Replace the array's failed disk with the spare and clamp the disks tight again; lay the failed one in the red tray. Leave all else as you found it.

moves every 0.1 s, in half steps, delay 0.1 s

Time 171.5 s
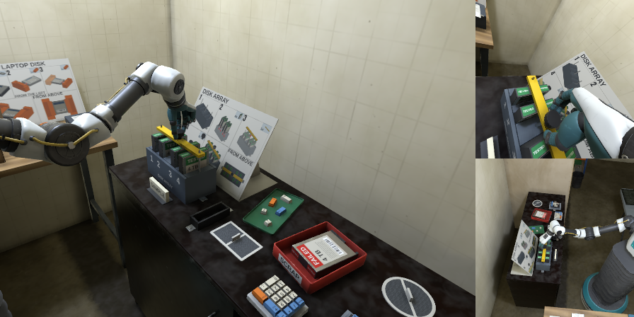C530 R455612489500600499498501600041t515519624i524575625m506575625r490540566l479539560e405580410

R495494496502474501500t500504500i500495500m500495500
R495496496500522500500t500503500i500496500m500497500
R495498496500558500500t500503501i500497500m500499500
R495498496500578500500t500503500m500497499
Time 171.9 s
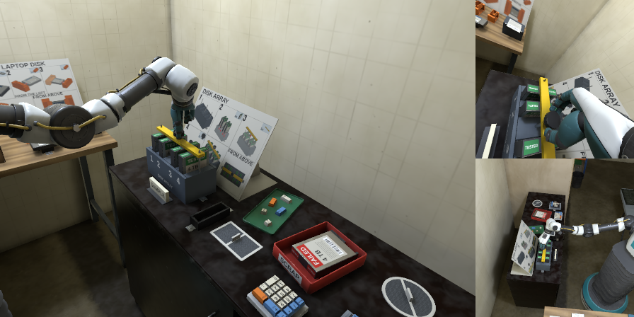C530 R455612489500600500490500600032t515523624i524570626m506570626r490540566l479539560e404582409

R497496498500594500500t501517496i499491498m499490497r500501498l500501498
R497498498498606499500t502525491i498486496m499485494r500500497l501500497
R497496498498612499500t502520494i498488497m499486495l501500497
R497496498500614500500t501517495m500487496r500500497l501501497
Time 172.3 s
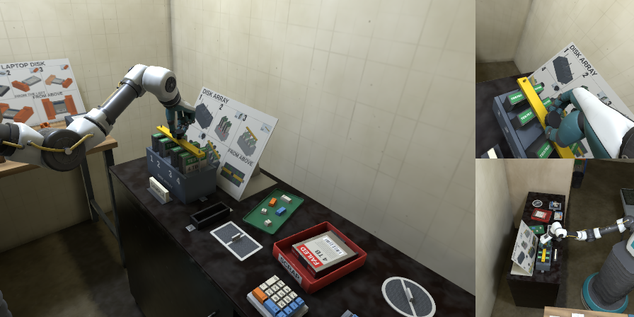C530 R455612489500600500553500585028t515527624i524568626m506570626r490540564l479539558e395591410

R497496498500616500500t501513497i498490498m500488497r500500497l501500497
R497496498498610499500t500511497i499491498m500490497l500500498
R497496498498600499500t500509498i499493498r500501497l500500498
R495496496498588499500t499506499i499494499m499492498r500501497l500500498
